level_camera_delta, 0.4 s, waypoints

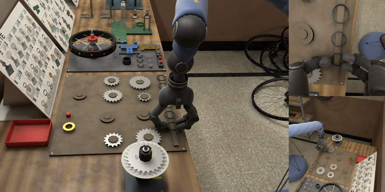R 127 719 750, 1 100 0, 100 -1 9, 29, tips 0 -27 158, 15 25 159, -15 24 159. Base. Camera 728, 3 62 79, 100 -4 0

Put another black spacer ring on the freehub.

R493458485500499500497t500502500i500498500m500499500 B500500500
